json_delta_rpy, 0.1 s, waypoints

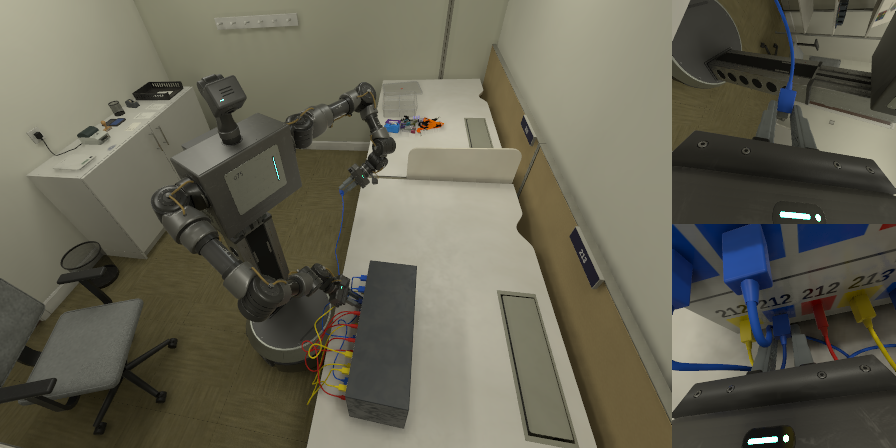R 492 49 40, 63 36 -68, 49 -87 -1, 21. L 128 401 196, -35 -83 -44, -30 -35 89, 20. Base. Camera 924 -429 1127, -51 49 -71, 75 66 -9

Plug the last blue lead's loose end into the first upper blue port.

{"right": {"position": {"x": 16.4, "y": 7.1, "z": -4.4}, "rotation": {"roll": 0.0, "pitch": -0.1, "yaw": -0.3}, "grip": 0.00}, "left": {"position": {"x": 3.8, "y": 2.6, "z": -2.0}, "rotation": {"roll": -0.4, "pitch": -0.3, "yaw": 0.0}, "grip": 0.00}, "base": {"forward": 0.1, "left": 0.0, "turn_left": 0.0}}
